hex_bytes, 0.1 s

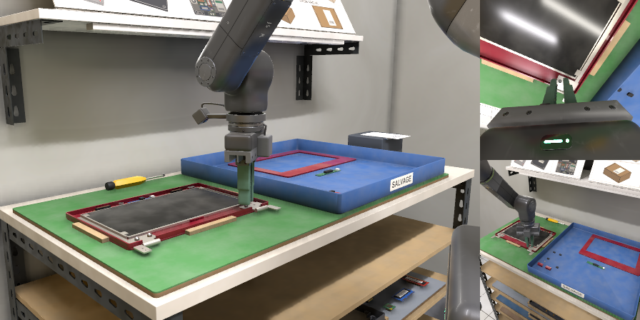R 10 228 807, 0 100 0, 27 0 96, 12. Base. Camera 1064, 0 20 98, 100 0 0

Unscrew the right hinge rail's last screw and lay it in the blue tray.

8068037FC7FE7FEAC0E2E800800800
